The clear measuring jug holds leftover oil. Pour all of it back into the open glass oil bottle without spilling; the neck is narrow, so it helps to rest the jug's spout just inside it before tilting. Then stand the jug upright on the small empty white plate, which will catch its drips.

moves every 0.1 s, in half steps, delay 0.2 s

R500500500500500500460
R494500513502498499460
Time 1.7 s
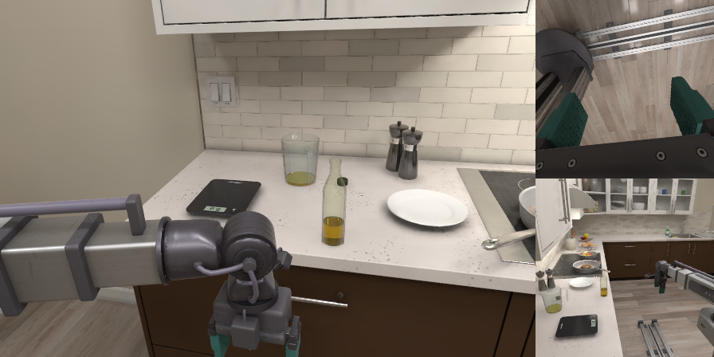C524 R492618348500600500597500476094e467569347

R484500533504496499460
R468500561508492497500
R455500587512488498500
R447498602514486497465
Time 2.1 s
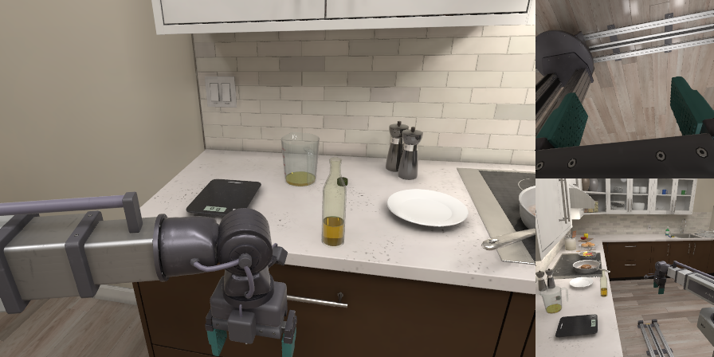C524 R490618353501600502597500477090e465569349

R445498607516486499500
R444498605516486499500
R442496604516486499500
R442496604516486499500
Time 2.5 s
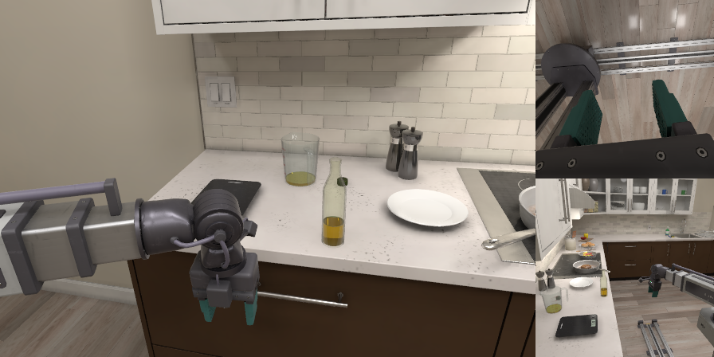C524 R479618373502599511599500486054e455569360

R440494604516486499500
R439494602516486499500
R438494605517486501500
R439494602515486501500
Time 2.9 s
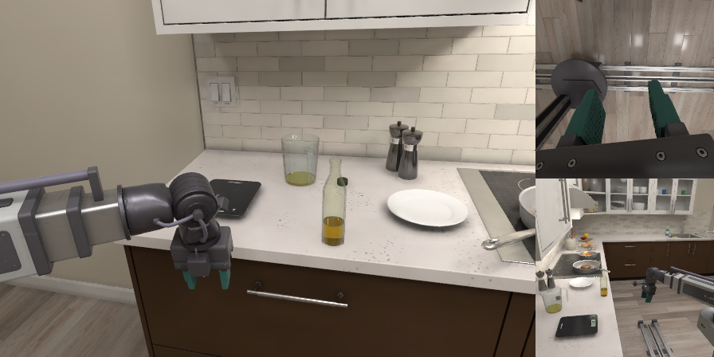C524 R467617393501598521600499496050e445569372

R437492603515488501500
R435492602515488501500
R434490600518486503500
R436490599518486503500
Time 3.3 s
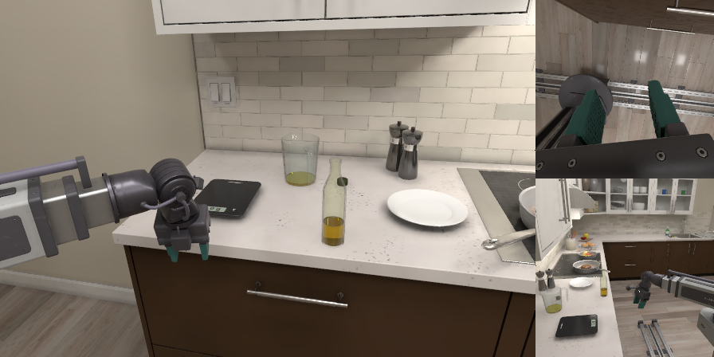C524 R456616411499596529600499504050e435569385

R433490598516486503500
R432490599515486501500
R432488599516486503500
R440490585514488504500
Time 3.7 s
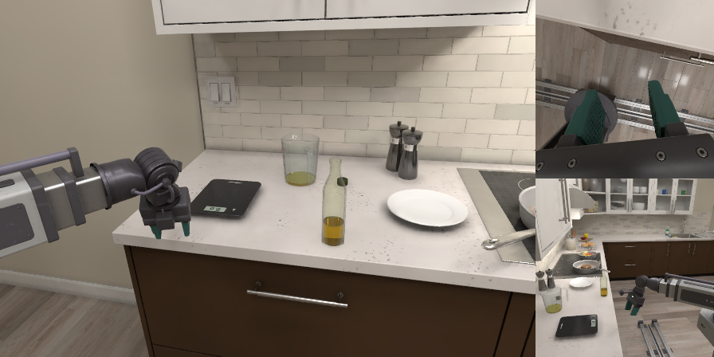C524 R441614434494592539599500514050e426569396

R452492566511490503500
R470494542507494502500
R487496519
hold
